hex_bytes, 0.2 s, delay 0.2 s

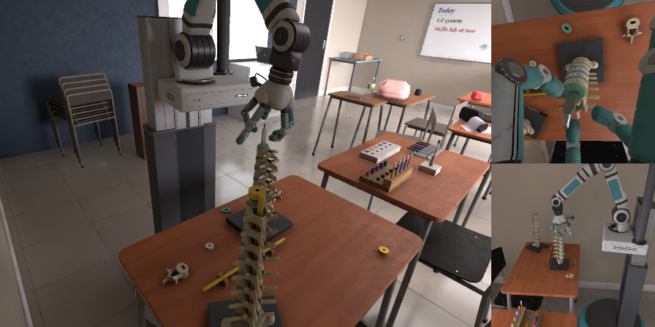R 66 278 743, -16 99 4, 93 17 -32, 44, tips 0 -30 133, 111 -36 131, 18 24 133, -18 24 133, -109 -35 133. Base. Camera 574, 2 44 90, 100 -5 0

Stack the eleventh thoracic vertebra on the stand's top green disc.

800800800800800800B498007D38267E980C80981A8258207E482482182780C82A800800800
